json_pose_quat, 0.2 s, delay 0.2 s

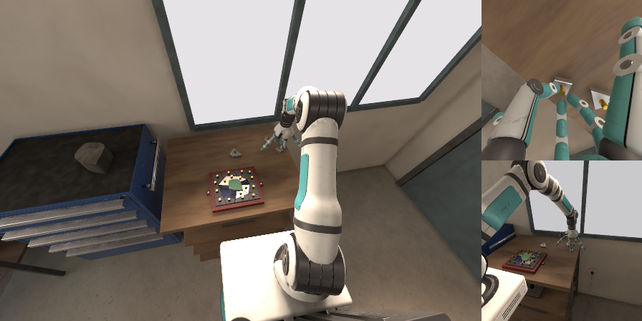R 675 -161 55, 0 0 -100, 100 -6 0, 19, tips 0 -18 146, 112 -36 129, 10 14 147, -10 14 146, -108 -35 134. Base. Camera 18 174 804, 61 -10 -79, -16 -99 0
{"arm": {"position": [0.675, -0.161, 0.055], "rotation": [0.000, 0.727, 0.686, -0.002], "gripper": 0.019, "thumb": [0.000, -0.018, 0.146], "index": [0.112, -0.036, 0.129], "middle": [0.010, 0.014, 0.147], "ring": [-0.010, 0.014, 0.146], "little": [-0.108, -0.035, 0.134]}, "base": [0.000, 0.000, 0.000]}

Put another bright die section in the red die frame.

{"arm": {"position": [0.676, -0.161, 0.040], "rotation": [-0.003, 0.724, 0.689, 0.001], "gripper": 0.020, "index": [0.112, -0.036, 0.130], "middle": [0.010, 0.015, 0.147], "ring": [-0.011, 0.014, 0.146], "little": [-0.112, -0.036, 0.129]}}
